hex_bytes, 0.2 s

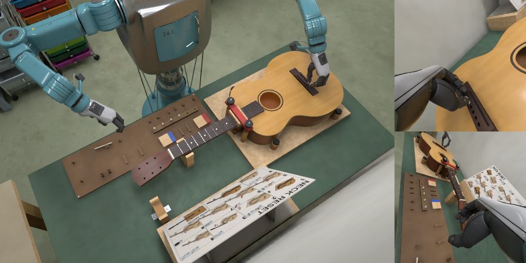R -299 886 466, 0 100 0, 95 0 -32, 41, tips 15 19 125, 24 74 126, 6 74 125. L 476 950 705, 0 100 0, -52 0 85, 10, tips 14 -34 124, 24 -59 125, 7 -59 125. Base. Camera 1089, 0 89 45, 100 0 0

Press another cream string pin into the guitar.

8008008008008008009408008008008008008008008008007F67FD80D800800800E74800800800800800800800800800800800800
